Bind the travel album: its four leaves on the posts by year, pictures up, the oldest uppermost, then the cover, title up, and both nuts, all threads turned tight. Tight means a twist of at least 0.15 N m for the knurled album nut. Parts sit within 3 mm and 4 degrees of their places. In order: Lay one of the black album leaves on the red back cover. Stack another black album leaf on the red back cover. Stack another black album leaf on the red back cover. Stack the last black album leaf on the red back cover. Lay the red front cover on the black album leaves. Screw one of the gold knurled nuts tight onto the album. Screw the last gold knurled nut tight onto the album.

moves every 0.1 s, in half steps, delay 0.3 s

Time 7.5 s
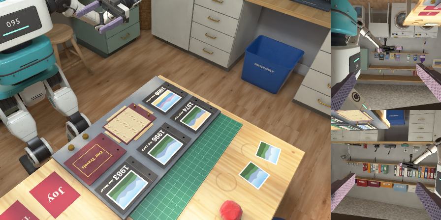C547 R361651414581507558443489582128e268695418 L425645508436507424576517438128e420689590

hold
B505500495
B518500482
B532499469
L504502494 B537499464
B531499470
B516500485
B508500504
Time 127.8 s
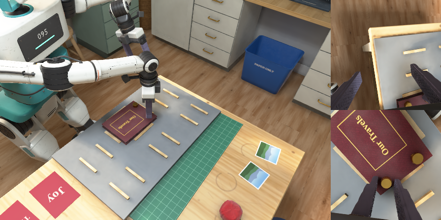C547 R489712442500600500497500600034e424632407 L481691498532594488574467441104e455641580

R500500500500382500500
R498502501500382500500
R498500501500382500500
R500500500500382500500
R500500500500382500500
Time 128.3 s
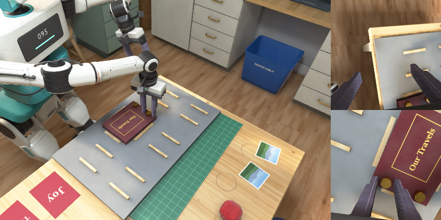C547 R489712442500600500409500542034e424634406 L481691498532594488574467441104e455641580

R499500498500382500500
R499500498500382500500
R499500498500382500500
R500500500500382500500e502498504
R500500500500382500500
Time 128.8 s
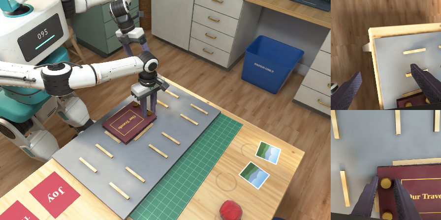C547 R489712442500600500429500429034e424635405 L481691498532594488574467441104e455641580

R500500500499390498466
R500502500500432500500
R500500500500476500500
hold
hold
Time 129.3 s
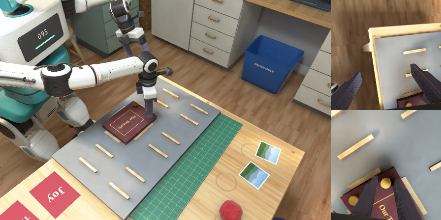C547 R489712442500600501525500403034e424635405 L481691498532594488574467441104e455641580

hold
hold
hold
hold
hold
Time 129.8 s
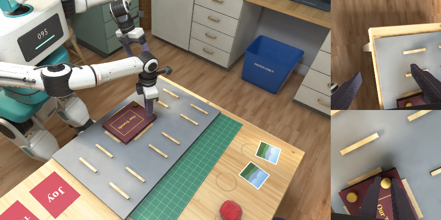C547 R489712442500600501529501404021e424636405 L481691498532594488574467441104e455641580

R500502500498548501500
R500502500498598501500
R500504500500616500500
R500504500500618500500
R500504500500618500500
R500504500500618500500
R500504500500618500500
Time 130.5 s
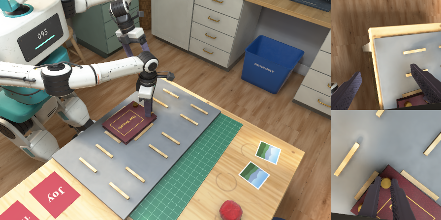C547 R489712442500600500473500404021e424635405 L481691498532594488574467441104e455641580

R500504500500618500500
R500504500500618500500
R502504499500618500500e501492506
R502504499500618500500
R502504499500618500500
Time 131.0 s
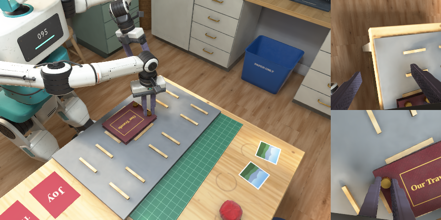C547 R489712442500600500402500482021e424634406 L481691498532594488574467441104e455641580

R502504499502620499500
R502504499502620499500
R502504499500618500500
R502504499501618502500
R502504499500618500500
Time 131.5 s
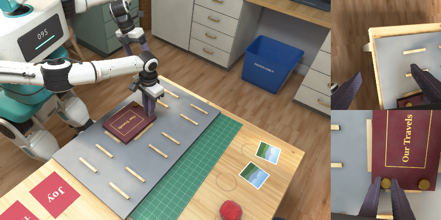C547 R489712442500600500431500573021e424633406 L480691498532594488574467441104e455641580

R502504499500618500500
R501504497500618500500e499488503
R499504498500618500500
R499504498500618500500
R499504498500618500500
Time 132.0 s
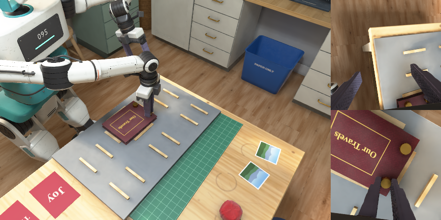C547 R489712442500600500545500589021e424631407 L480691498532594488574467441104e455641580

R499504498500618500500
R500504500500618500500
R500504500500618500500
R500504500500610500513
R499504498500570500500
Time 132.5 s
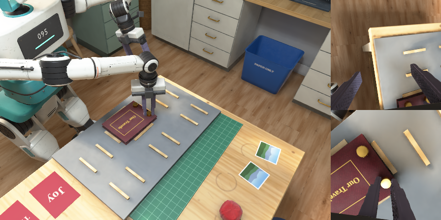C547 R489712442500600501600500500021e424628408 L481691498532594488574467441104e455641580

hold
hold
R500502500500500500500
hold
hold
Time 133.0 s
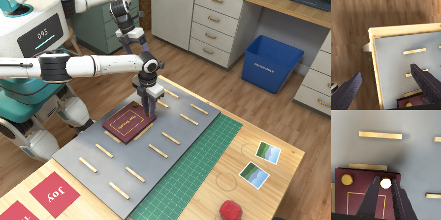C547 R489713442500600500573500431034e424627408 L481691498532594488574467441104e455641580

hold
R501498502500450500500
R501496502500400500500
R502498499500382500500
R502498499500382500500
R500498500500382500500
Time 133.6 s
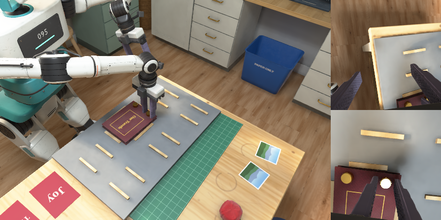C547 R489713442500600500582500442034e424627408 L481691498532594488574467441104e455641580

R500500500499382498500
R500500500499382498500
R502500499500382500500
R502500499500382500500
R501500502500382500500
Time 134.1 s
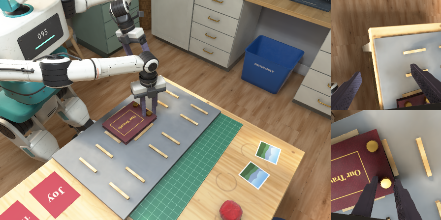C547 R489712442500600500588500547034e424630407 L481691498532594488574467441104e455641580

R501500502500382500500
R499500503500382500500
R500500500499380498500e498496496
R500500500500380500500
R500500500500382500500
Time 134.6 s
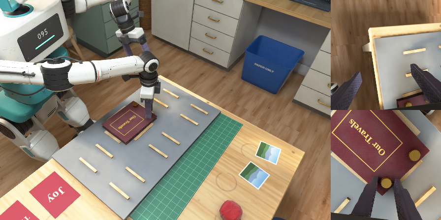C547 R489712442500600500497500600034e424632407 L481691498532594488574467441104e455641580

R499502503500382500500
R498500501500382500500
R500500500500382500500
R500500500500382500500
R499500498500382500500
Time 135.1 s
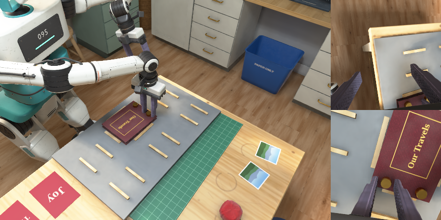C547 R489712442500600500414500551034e424633406 L481691498532594488574467441104e455641580

R497500499500382500500
R500500500500382500500
R500500500500382500500
R500500500500382500500
R499500498500382500500
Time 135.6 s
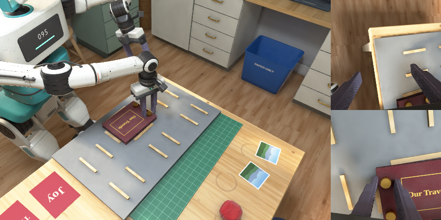C547 R489712442500600500416500446034e424635405 L481691498532594488574467441104e455641580

R499502498498390501466
R500502500498430501500
R501500502500474500500
hold
hold
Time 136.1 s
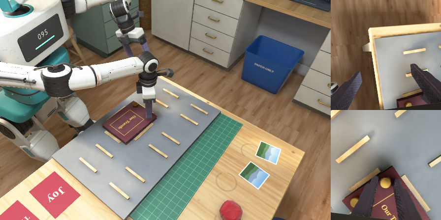C547 R489712442500600501511501401034e424636405 L481691498532594488574467441104e455641580

hold
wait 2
R500500500500550500500
R500502500500598500500
R500502500500614500500
R500504500500614500500e501492502
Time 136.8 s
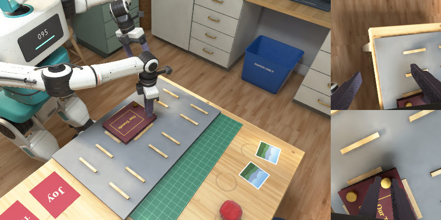C547 R489712442500600500531500405022e424636405 L481691498532594488574467441104e455641580

R500504500500616500500
R500504500500616500500
R502504499500616500500
R502504499500616500500
R502504499500616500500
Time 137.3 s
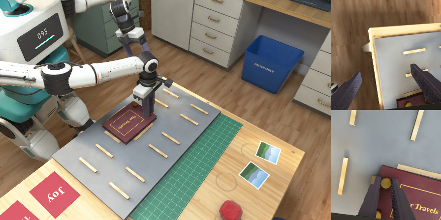C547 R489712442500600500436500423022e424635406 L481691498532594488574467441104e455641580

R502504499500616500500
R502504499500616500500
R502504499500616500500
R502504499500616500500
R502504499500618500500e500492504
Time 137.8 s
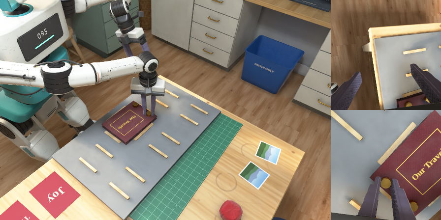C547 R489712442500600500400500510022e424634406 L480691498532594488574467441104e455641580

R500504500500618500500
R499502498500618500500
R499502498500618500500
R500502500500618500500
R502502499500618500500
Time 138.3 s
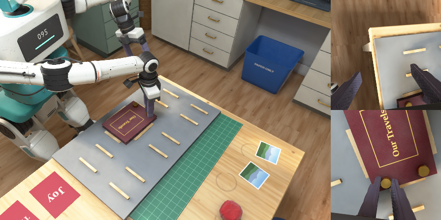C547 R489713442500600500472500596022e424632407 L480691498532594488574467441104e455641580

R499502498500618500500
R499502498501618502500
R500502500501610502500
R500500500500570500500
hold
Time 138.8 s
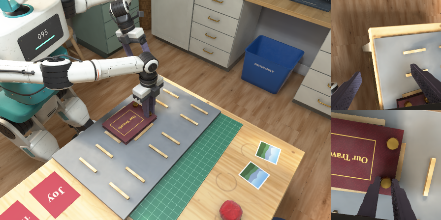C547 R489713442501600500572499569023e424631407 L481691498532594488574467441104e455641580

R500500500500508500500
R500500500500504500500
hold
R500500500500502500518
hold
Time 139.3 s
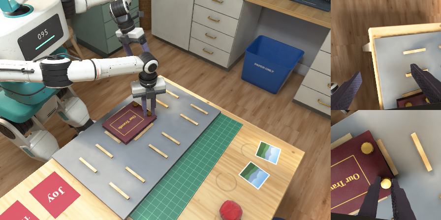C547 R489713442500600500597500524022e424630407 L481691498532594488574467441104e455641580

hold
hold
hold
hold
R499496498e501492502
R495478494499498498500e498476492
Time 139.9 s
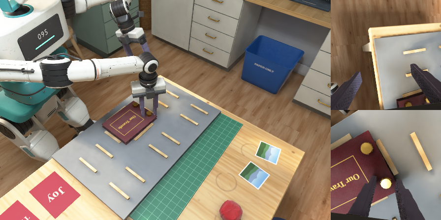C547 R489713442500600500597500523040e424630407 L481691498532594488574467441104e455641580

R488460484499496498500
R472460458497492495500
R453470436497486488500
R443476425496484486500
R442476423495484489500
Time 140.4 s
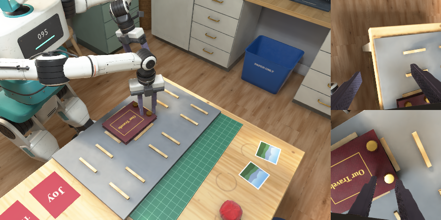C547 R487707439502600499597498525040e423625405 L481691498532594488574467441104e455641580

R443478425493484490500
R443478425493486490500
R443478425493486490500
R442480423493484490500
R442478423493484490500e417476439
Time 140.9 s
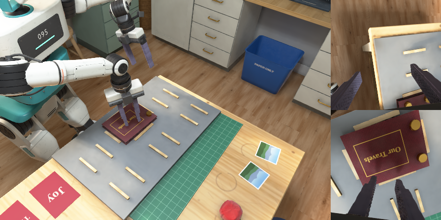C547 R472701419515599496591488540040e409611379 L481691498532594488574467441104e455641580

R443478425491486491500
R443478425491486491500
R446480426491486491500
R456484439492488493500
R467488458494492496500
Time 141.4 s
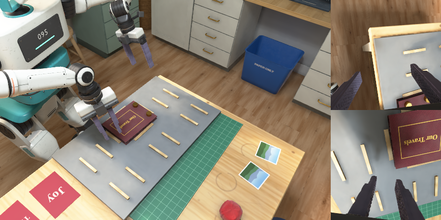C547 R458695400526596492584482552040e386604361 L481691498532594488574467441104e455641580

R484494479497496497500
R495498494
hold
R500500500499500503500
hold
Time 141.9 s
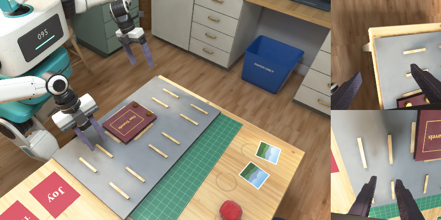C547 R448691387533594490577479560040e367607351 L481691498532594488574467441104e455641580

hold
hold
hold
hold
hold
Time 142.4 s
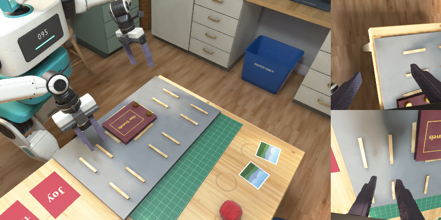C547 R448691386532594490577480561040e368606351 L481691498532594488574467441104e455641580

hold
hold
hold
hold
hold
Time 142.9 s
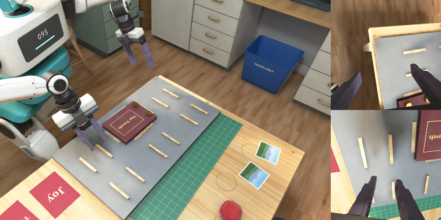C547 R448691386532594490577480561040e368606351 L481691498532594488574467441104e455641580

done
